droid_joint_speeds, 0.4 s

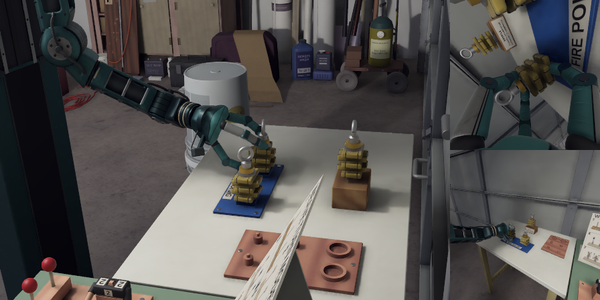R joints -31 -5 64 -120 -48 -1, 489 140 79, 82 34 -46, -56 66 -50, 49, tips 0 -20 156, 46 27 152, -22 12 154. Torso joints 823. Base. Camera 1071 -977 647, -47 78 -42, 87 49 -5

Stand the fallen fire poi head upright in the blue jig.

[0.03, 0.00, -0.07, -0.11, -0.04, 0.20, 0.77, 0.003, -0.001, 0.000, 0.000, 0.000, 0.000, -0.002, 0.000, 0.000, 0.000, 0.000, 0.000, 0.000]
